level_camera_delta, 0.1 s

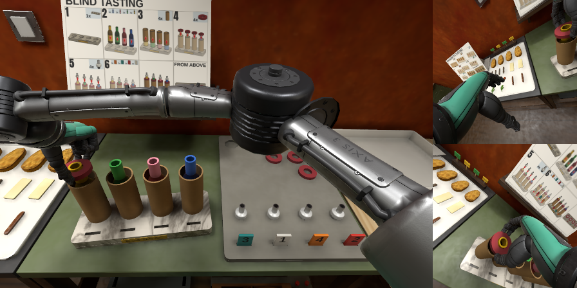R -290 333 331, -3 100 -1, -11 1 99, 51, tips 16 12 124, 24 79 125, 6 78 125, -10 43 56, -22 42 51. L -486 296 137, 0 100 0, 37 0 -93, 96, tips 15 12 123, 21 -106 124, 4 -106 125, -13 -107 122, -28 -104 102. Base. Head -22 33. Camera 538, 2 62 78, 100 -4 0

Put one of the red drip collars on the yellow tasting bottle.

R500519500500500500486t501518498i499491499m500491498r500499500l500500500 L500500500 B500500500 E501499
